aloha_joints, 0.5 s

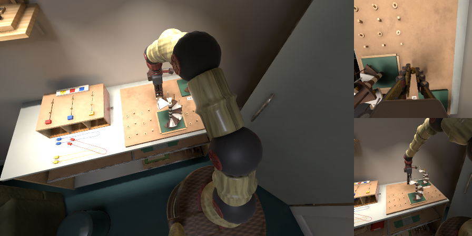R joints -15 27 25 78 0 50 -76, 665 172 128, 1 0 -100, 100 3 1, 13. Torso joints 252. Camera 45 181 876, 49 -10 -87, -19 -98 0
[-0.264, 0.466, 0.436, 1.353, -0.002, 0.869, -1.332, 0.10, 0.252]

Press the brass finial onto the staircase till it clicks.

[-0.260, 0.278, 0.374, 1.428, -0.002, 1.050, -1.337, 0.00, 0.251]
